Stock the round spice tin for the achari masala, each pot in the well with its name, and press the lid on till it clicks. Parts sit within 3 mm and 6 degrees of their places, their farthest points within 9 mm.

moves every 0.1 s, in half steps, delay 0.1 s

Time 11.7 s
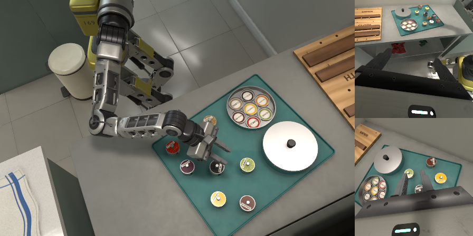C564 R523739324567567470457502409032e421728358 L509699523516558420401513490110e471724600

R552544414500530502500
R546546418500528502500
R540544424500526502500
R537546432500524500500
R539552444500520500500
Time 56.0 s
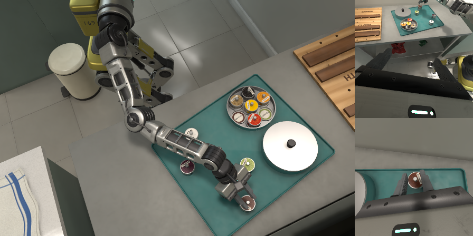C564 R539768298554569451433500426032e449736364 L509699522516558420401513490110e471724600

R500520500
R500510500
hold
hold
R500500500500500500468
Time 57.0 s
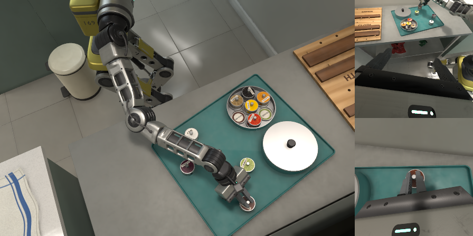C564 R539772298553569451433500426012e449737365 L509699522516558420401513490110e471724600

R500468502
R500446508500498500500
R501432518500494500500e488486493
R500432546500490500500
R500442576500488500500
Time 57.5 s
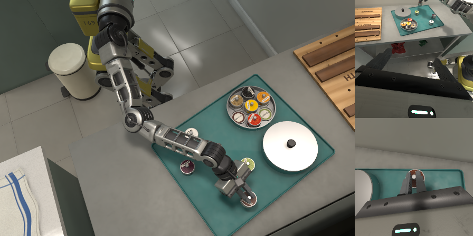C564 R539758303555569453436500424012e445733362 L509699522516558420401513490110e471724600

R499464598500484500500
R501486608500482500500
R501498612500482500500
R501500612502480500500
R501500612502480500500
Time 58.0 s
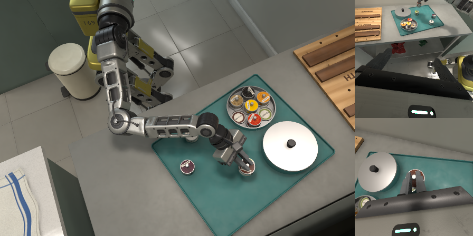C564 R539753331562569462448500414012e434730359 L509699523516558420401513490110e471724600

R501500612502480500500
R501502612500480500500
R501500612500480500500
R501502612502482500500
R501500610502484500500
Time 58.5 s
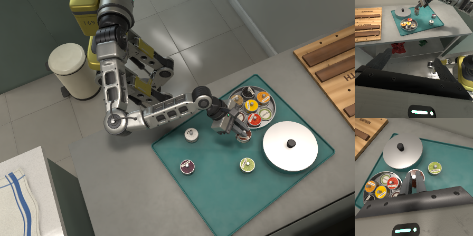C564 R539753361568569474464500407012e433732359 L509699522516558420401513490110e471724600

R499502602500486500500
R500506590500488500500
R501512570500490500500
R502514548
R501512524
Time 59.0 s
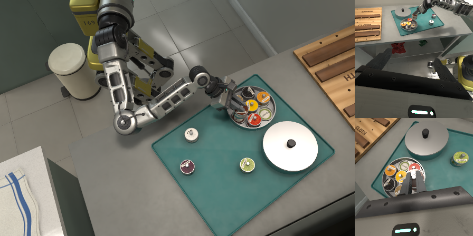C564 R539755383570569480473500404012e439739363 L509699523516558420401513490110e471724600

R500508510502498500500
R500506502
hold
R500500500
hold
R500502500
R500514498
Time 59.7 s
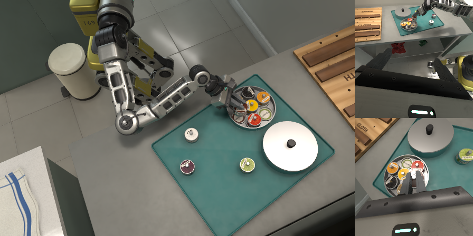C564 R539757384570569481474500403012e439739363 L509699523516558420401513490110e471724600

R498530500
R498546500
R500552500
R500544500
R500530500
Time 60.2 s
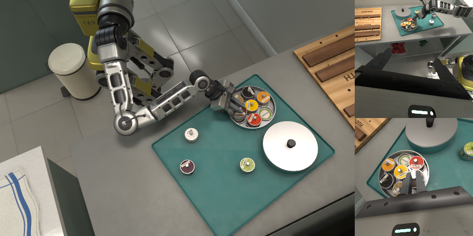C564 R539767384570569481474500403012e436743364 L509699523516558420401513490110e471724600

R500520500
R500516500
hold
hold
R498500500
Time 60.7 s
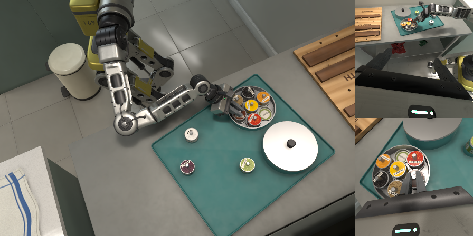C564 R539771384570569481474500403012e436744364 L509699523516558420401513490110e471724600

hold
R500502500500500500520
hold
hold
hold
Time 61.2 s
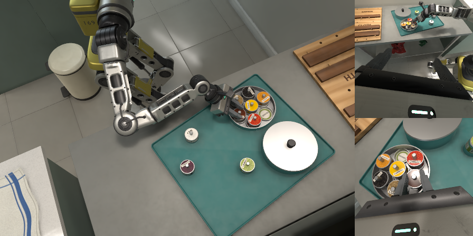C564 R539771384570569481474500403032e436744364 L509699523516558420401513490110e471724600

R500496500
R500484500
R500466498
R501446484498504500500
R502434462498508500500
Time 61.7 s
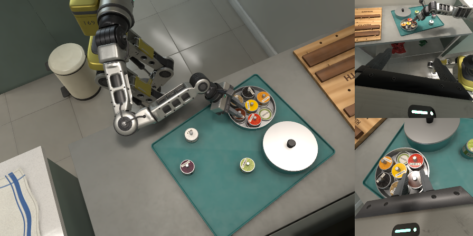C564 R539765383570569480473500404032e437742363 L509699523516558420401513490110e471724600

R505446432500512500500
R506468408502516500500
R507484394500520500500
R507494392500520500500
R507498392500520500500
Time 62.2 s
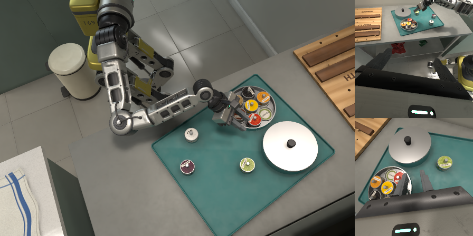C564 R541756359566569470459500409032e436734360 L509699523516558420401513490110e471724600

R507500392500518500500
R505506400498516500500
R504516414498514500500
R505524440500510500500
R502530464500506500500
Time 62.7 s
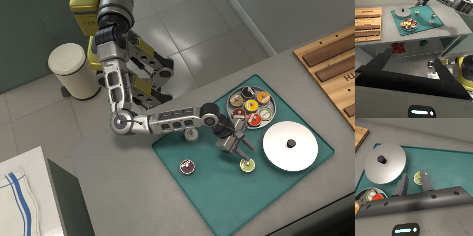C564 R542759335561569462447500415032e438735361 L509699522516558420401513490110e471724600

R501522484
R500514496
R500506500
hold
hold
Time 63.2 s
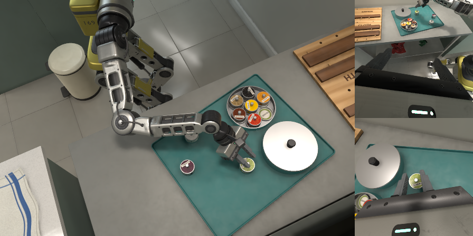C564 R542763332561569461446500416032e438736361 L509699523516558420401513490110e471724600

R500514500
R500528500
R500536500
R500534500
R500528500
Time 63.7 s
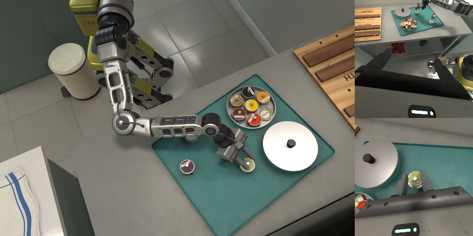C564 R542769332561569461446500416032e437738362 L509699523516558420401513490110e471724600

R500522502
hold
R500504500
hold
R500500498500500500468
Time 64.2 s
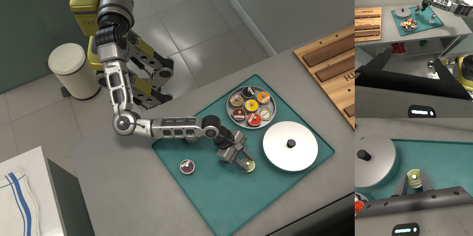C564 R542772333561569461446500416032e437739362 L509699523516558420401513490110e471724600

hold
R500498500
hold
R500492500
R500480500
R502460504
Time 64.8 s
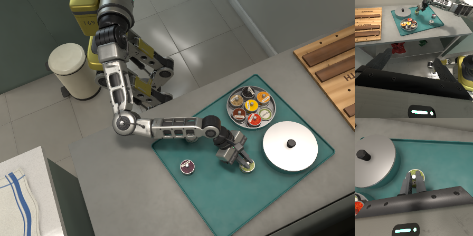C564 R542771333561569461446500416011e437738362 L509699522516558420401513490110e471724600

R504442508500498500500
R511432527500492500500
R522432551500486500500
R532450576500482500500
R538472590500480498500
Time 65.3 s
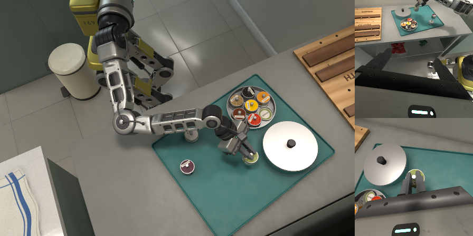C564 R545756340563569465452500412011e441735362 L509699522516558420401513490110e471724600

R542490596500480500500
R543496598500478500500
R543498600500478500500
R541500598500478500500
R540500594500480498500
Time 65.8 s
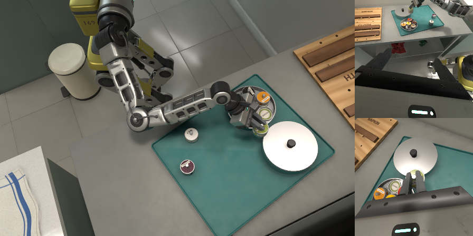C564 R557753366569569478470500405011e453741368 L509699522516558420401513490110e471724600

R536504586500484498500
R529508571500488500500
R522512553502492500500
R514512533
R507510514500498500500
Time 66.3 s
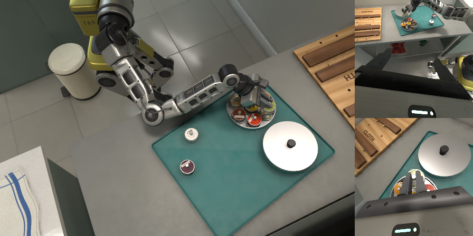C564 R565756386571569487481500402011e461744375 L509699523516558420401513490110e471724600

R502508504
hold
hold
hold
R498514500
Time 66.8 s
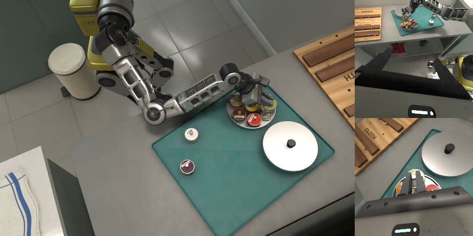C564 R565757387571569487482500402011e461745375 L509699523516558420401513490110e471724600

R498530498
R500546498
R500552500
R500544502
R498530500
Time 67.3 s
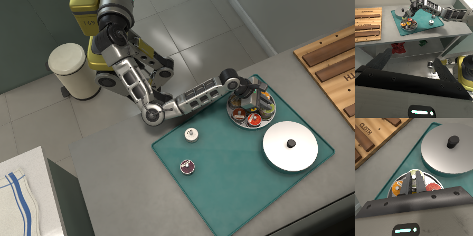C564 R565767387571569487482500402011e459748376 L509699523516558420401513490110e471724600

R498522500
R500516500
R500508500
hold
R500500500
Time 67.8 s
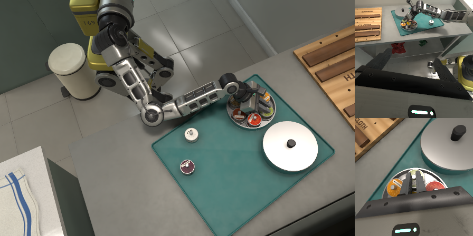C564 R565771386571569487482500402011e458750376 L509699523516558420401513490110e471724600

hold
R500500500500500500521
hold
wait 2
R500498500
R500484500
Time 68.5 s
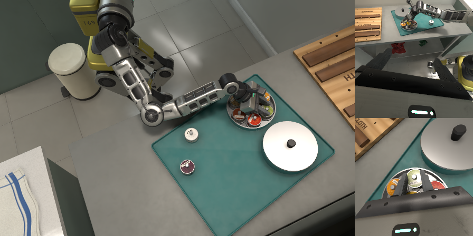C564 R565771386571569487482500402032e458750376 L509699523516558420401513490110e471724600

R502466498
R507446484500502500500
R513436469500506498520
R527446441500510498500
R538466418500512498500
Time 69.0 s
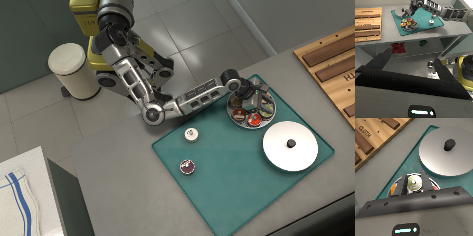C564 R567759382571568485479500402052e462744375 L509699523516558420401513490110e471724600

R544484406500514498500
R544494406498514498500
R540500412498512498500
R534504424498510498500
R527508441
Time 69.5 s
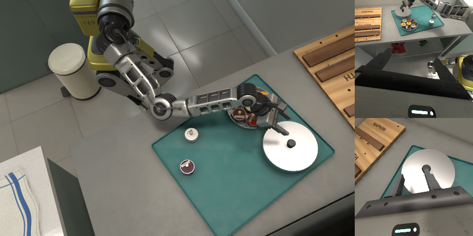C564 R578756357570568476468500405052e471737379 L509699523516558420401513490110e471724600

R520510459500504498500
R511510476
R504508492
R500506498498500500500
hold
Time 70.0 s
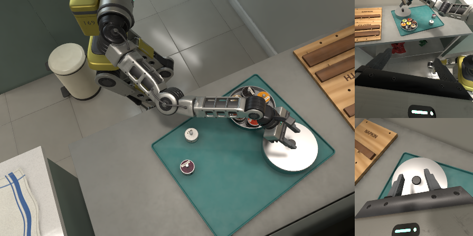C564 R582759350570567475465501406052e474735381 L509699523516558420401513490110e471724600

hold
hold
R500516500
R500532500
R500544500
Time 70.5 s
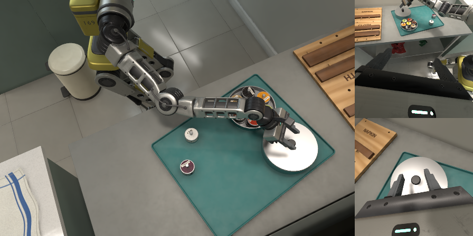C564 R582762350570567474465500406052e474737381 L509699523516558420401513490110e471724600

R500544500
R500538500
R500526500
hold
R500504500
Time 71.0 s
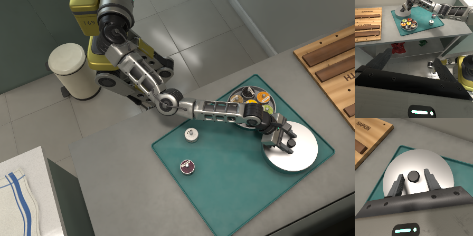C564 R582770350570567474465500406052e473739382 L509699523516558420401513490110e471724600

R500500500
R500500500500500500460
R500500500500500500460
R500500500500500500460
hold
R500492500
R500478500
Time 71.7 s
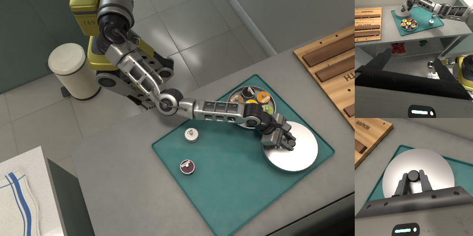C564 R582770350570567474465500406029e474739382 L509699522516558420401513490110e471724600

R498454504
R494432510500498500500e494490492
R481424527500496500500
R461430554500492498500
R446452576500490498500
